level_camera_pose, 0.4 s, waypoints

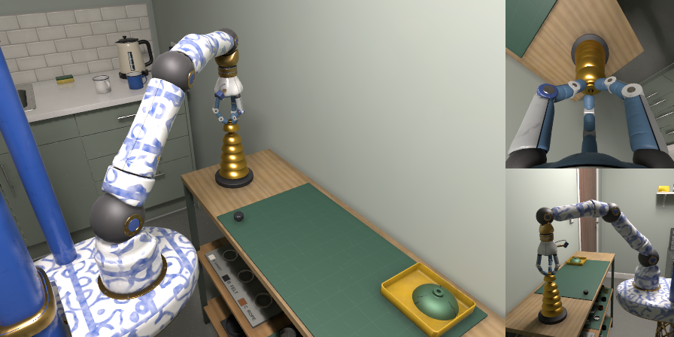R -86 473 1122, 0 100 0, -73 0 68, 17, tips 0 -15 145, 15 8 145, -16 8 145. Base. Camera 706, -1 51 86, 100 3 0
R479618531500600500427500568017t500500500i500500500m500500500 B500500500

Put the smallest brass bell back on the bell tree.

R479621530500600500427500568003t500500499i499499500m501500500
